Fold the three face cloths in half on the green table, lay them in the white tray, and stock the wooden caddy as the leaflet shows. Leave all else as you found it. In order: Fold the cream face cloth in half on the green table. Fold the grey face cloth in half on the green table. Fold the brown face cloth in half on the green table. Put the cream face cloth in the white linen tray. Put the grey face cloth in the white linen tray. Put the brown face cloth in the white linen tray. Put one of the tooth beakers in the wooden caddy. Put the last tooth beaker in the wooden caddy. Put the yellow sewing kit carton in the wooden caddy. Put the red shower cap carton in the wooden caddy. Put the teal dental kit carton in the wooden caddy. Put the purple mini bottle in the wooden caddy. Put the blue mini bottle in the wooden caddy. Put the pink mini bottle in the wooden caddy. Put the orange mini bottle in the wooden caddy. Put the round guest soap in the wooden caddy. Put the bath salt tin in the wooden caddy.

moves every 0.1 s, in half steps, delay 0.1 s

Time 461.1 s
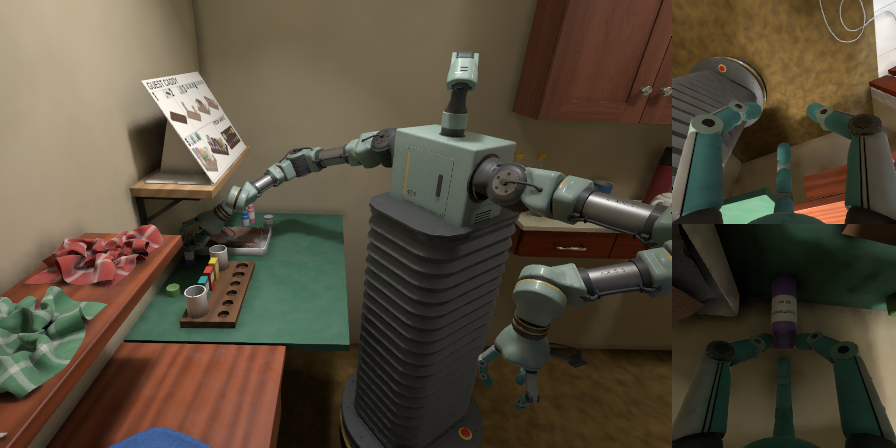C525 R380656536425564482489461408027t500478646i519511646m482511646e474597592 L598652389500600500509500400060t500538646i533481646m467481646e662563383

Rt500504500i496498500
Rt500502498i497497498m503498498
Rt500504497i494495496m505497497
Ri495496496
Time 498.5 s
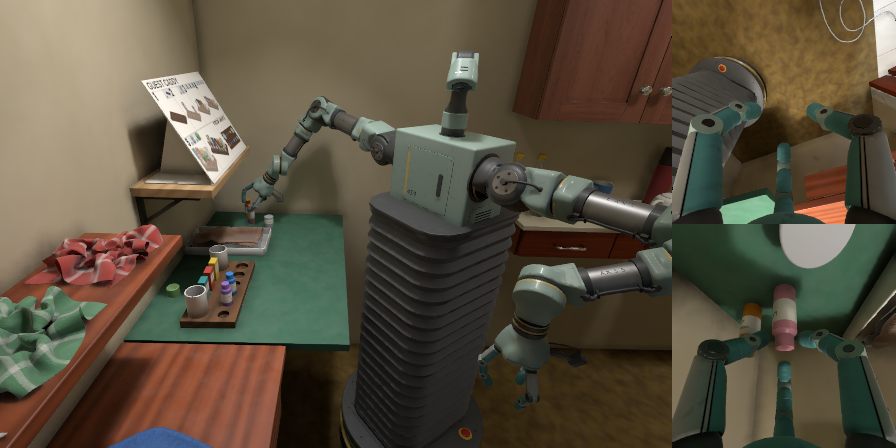C525 R414656626440579512445470423039t500472646i524514646m477514646e493554618 L598652389500600500509500400060t500538646i533481646m467481646e662564383

hold
Rt500503500i497498500m503498500
Rt500511500i491495500m509495500
Rt500502500i496498499m503498499
Rt500501500i498499500m501499500
Rt500501500i499500500m500499500
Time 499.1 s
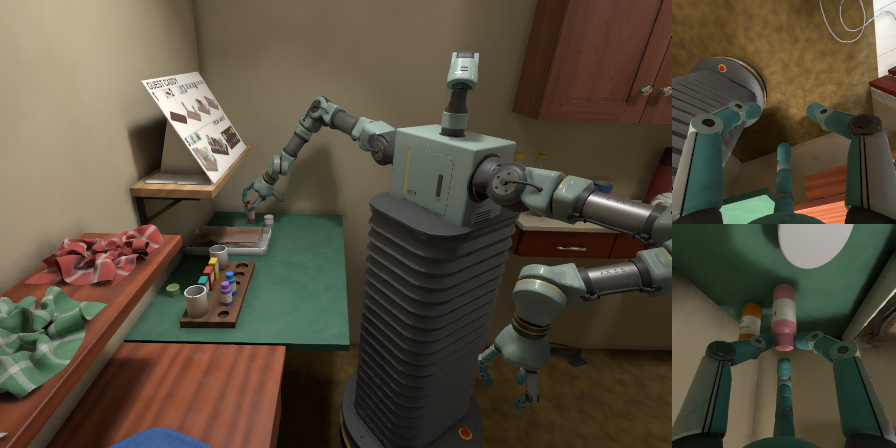C525 R414656626440579512445470423027t500478646i518511646m482511646e493554618 L598652389500600500509500400060t500538646i533481646m467481646e662564383

Rt500506499i495497499m505497499
Rt500508498i492495497m508495497
Rt500499500i501500500m503498500
Rt500501500i498497499m501500500
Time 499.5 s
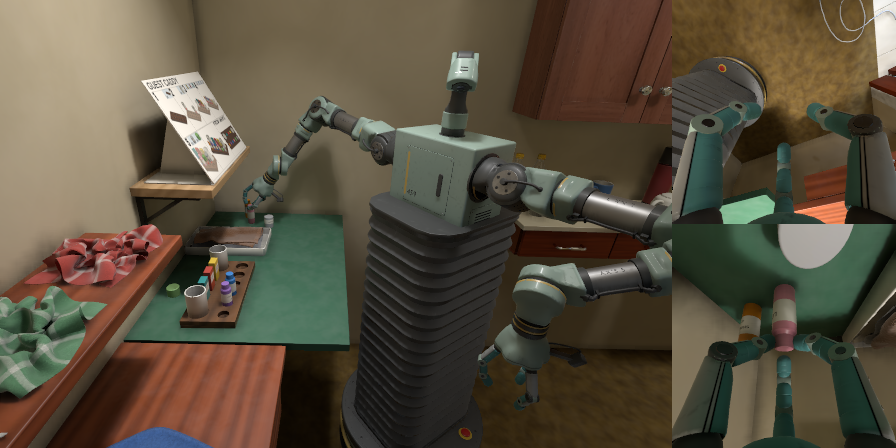C525 R414656626440579512445470423020t500480646i516511646m487507644e493554618 L598652389500600500509500400060t500538646i533481646m467481646e662564383

Rt500505498i494495497m502499499
hold
Rt500506498i493495497m504498498
Rm502499499
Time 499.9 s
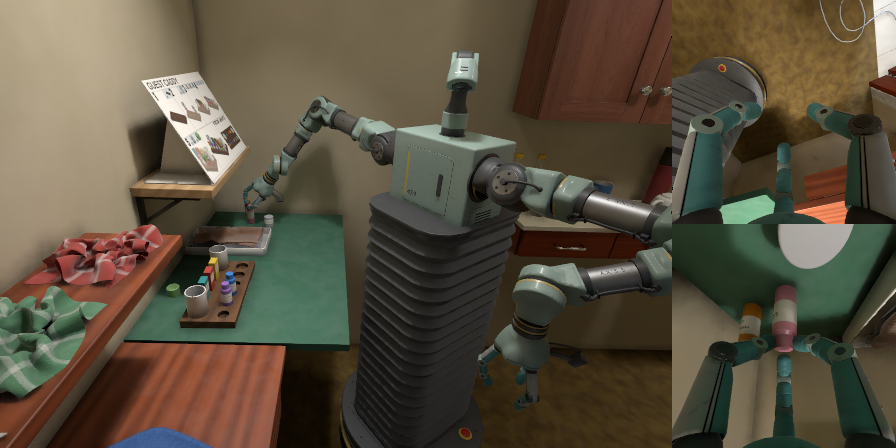C525 R414656626440579512445470423018t500481646i515511646m488507644e493554618 L598652389500600500509500400060t500538646i533481646m467481646e662564383

Ri495494497
hold
hold
R506478501
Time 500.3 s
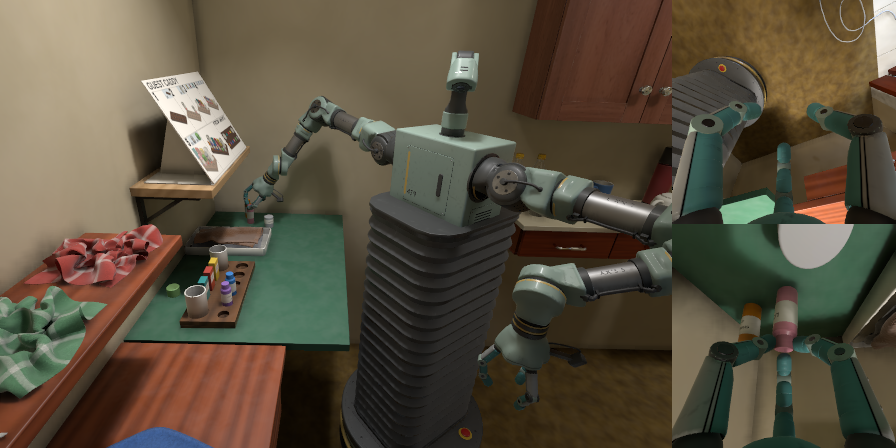C525 R414656626440579512445470423017t500481646i515511646m489506643e493554618 L598652389500600500509500400060t500538646i533481646m467481646e662564383

R510458498i496493497
R516432490500498500500
R527418478500496500500
R532416463500494500500
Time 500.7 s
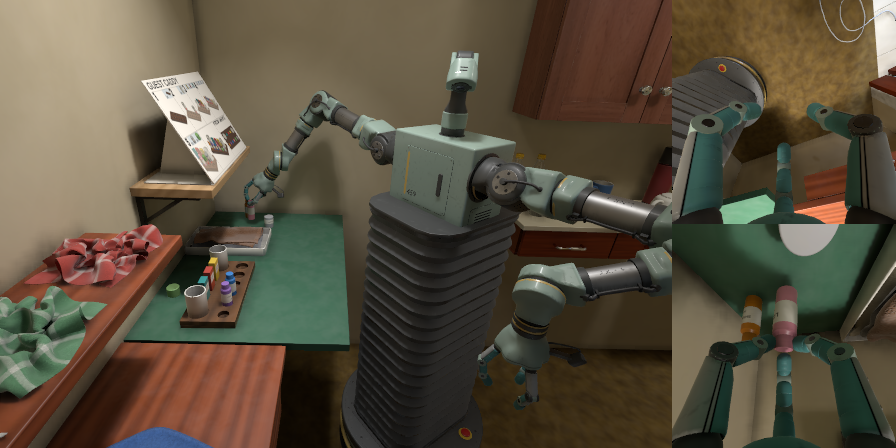C525 R415649626440579511445470422017t500481646i515510646m489506643e494549618 L598652389500600500509500400060t500538646i533481646m467481646e662564383

R533424447500492500500
R531448429500490500500
R528470413500488500500i496492497
R527488402500488500500
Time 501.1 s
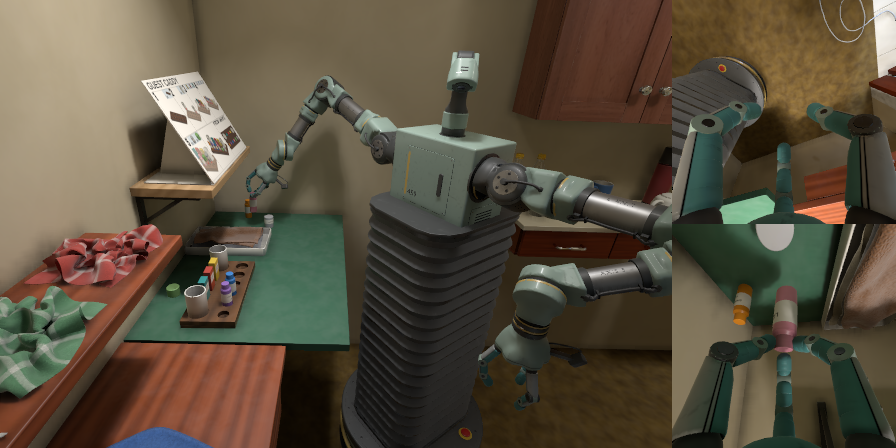C525 R420637616440579509449470420017t500481646i515510646m489506643e498536616 L598652389500600500509500400060t500538646i533481646m467481646e662564383

R526492399500488500500
R527494397500488500500
R527494397500486500500
R524494398500486500500e480502486
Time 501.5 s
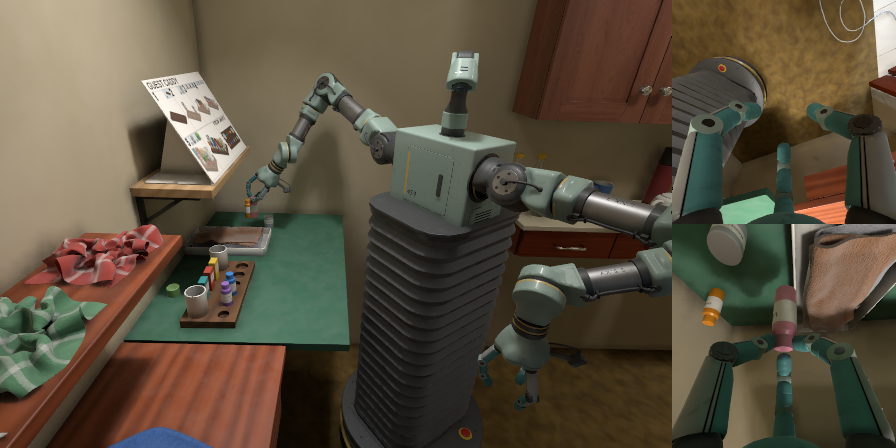C525 R424636599439579505454470416017t500481646i515510646m489506643e498533615 L598652389500600500509500400060t500538646i533481646m467481646e662564383

R521496396498486499500e477506484
R518500397498486499500e471514483
R515502395497486501500e470522485
R514502397499486502500
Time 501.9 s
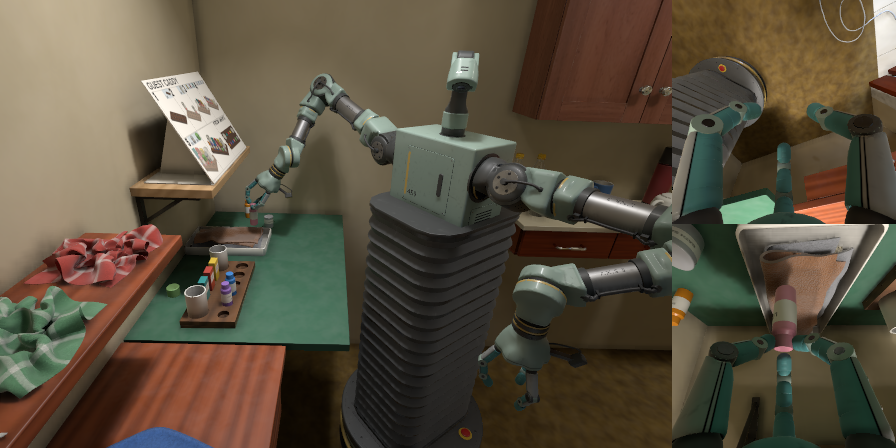C525 R428637578439579499462470412017t500481646i515510646m489506643e493535612 L598652389500600500509500400060t500538646i533481646m467481646e662564383

R514502397499486502500
R514504397500486500500t500506497i497493497
R514502397500484500500
R512504396500484500500
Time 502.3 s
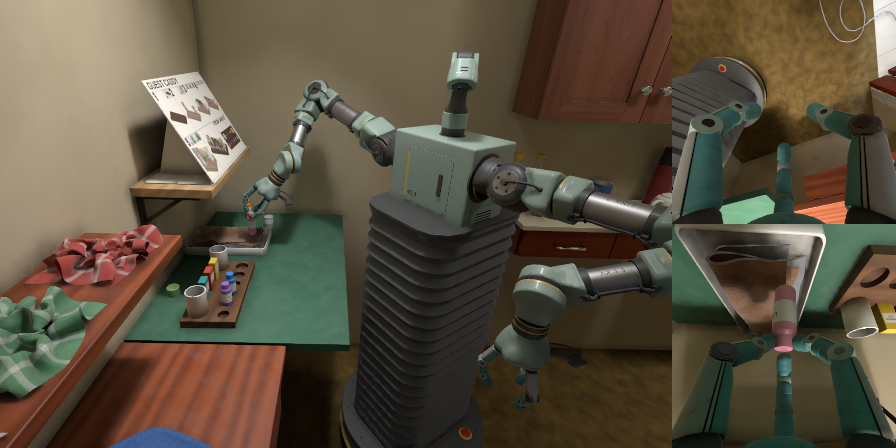C525 R429637563439579495469470410017t500481646i516509646m489506643e489539610 L598652389500600500509500400060t500538646i533481646m467481646e662564383

R509504397500484500500e448532456
R506508398500484500500e443520440
R505510397500482500500i494494497e438506419
R504514394499482502500
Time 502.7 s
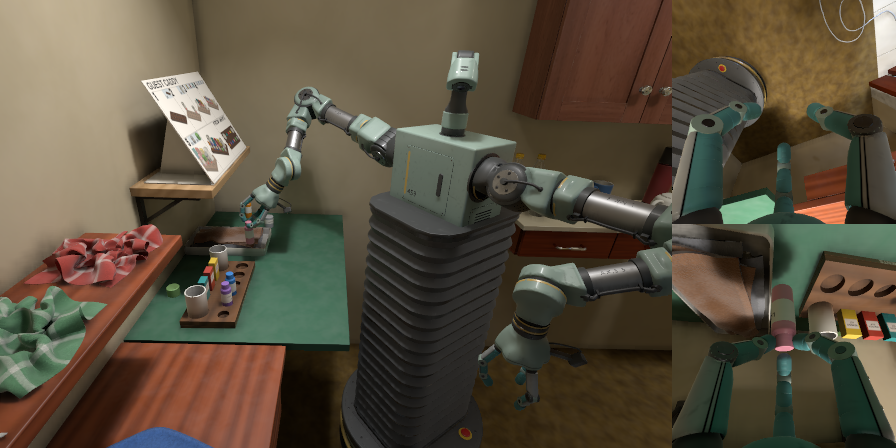C525 R431639543440579489478471407018t500481646i517509646m489506643e478545600 L598652389500600500509500400060t500538646i533481646m467481646e662564383

R504514394499482502500
R503514396500482500500
R503514396502480501500
R503514396502480501500
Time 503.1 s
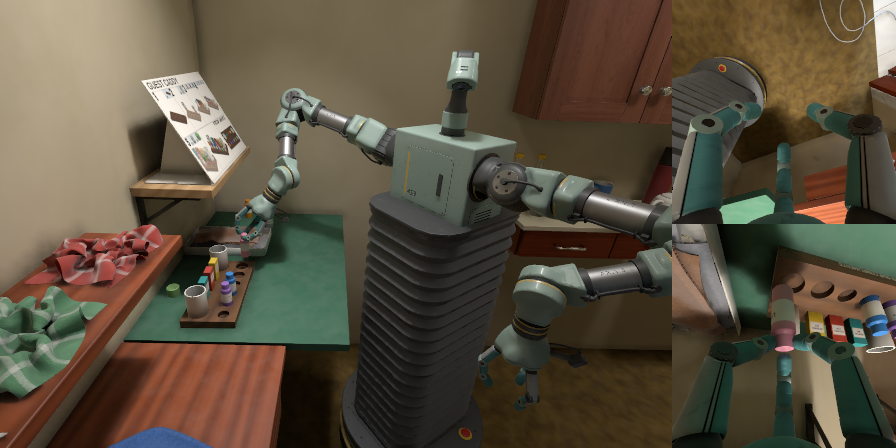C525 R431642527441579484487471405018t500481646i517510646m489506643e470545588 L598652389500600500509500400060t500538646i533481646m467481646e662563383

R503514396502482501500
R499518399500486500500
R493520402500490500500
R489522419
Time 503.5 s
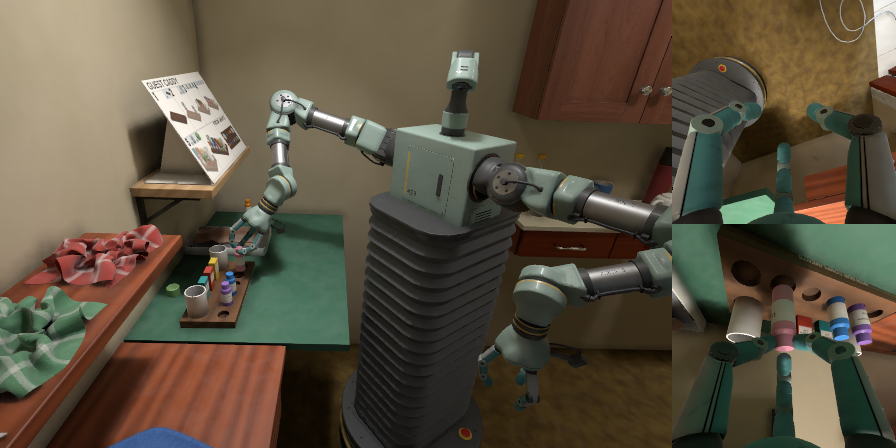C525 R431646507443579479497472404018t500481646i517510646m489506643e462546565 L598652389500600500509500400060t500538646i533481646m467481646e662563383

R491518437
R496510464
R498502486
hold
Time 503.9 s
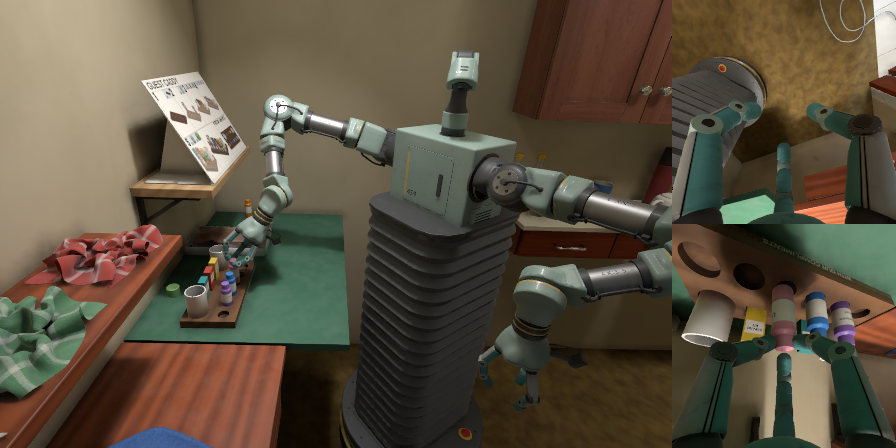C525 R429648498443579479498472404018t500481646i517510646m489506643e461547556 L598652389500600500509500400060t500538646i533481646m467481646e662563383

hold
hold
hold
R498498504
hold
